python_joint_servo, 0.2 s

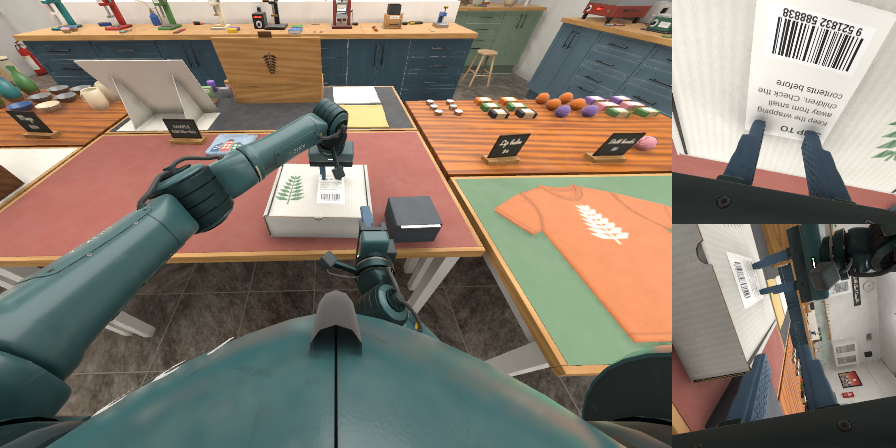R joints 1 14 -48 126 -56 -59 -33, 442 -63 140, 100 2 -9, 9 -2 100, 27. L joints 75 -1 -69 47 -129 80 44, 650 12 99, 34 0 -94, 1 100 0, 36. Torso joints 376. Base. Head 0 49. Camera 107 0 501, 66 0 -75, 0 -100 0
right.servo_j([0.013, 0.249, -0.841, 2.201, -0.970, -1.036, -0.567])
right.gripper.move(0.027)
left.servo_j([1.310, -0.011, -1.199, 0.823, -2.258, 1.401, 0.764])
left.gripper.move(0.036)
torso.move(0.376)
base.move(0.000, 0.000, 0.000)
head.move(0.000, 0.851)

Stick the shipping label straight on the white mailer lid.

right.servo_j([-0.007, 0.295, -0.819, 2.244, -0.955, -1.026, -0.563])
left.servo_j([1.307, -0.015, -1.203, 0.811, -2.259, 1.398, 0.760])
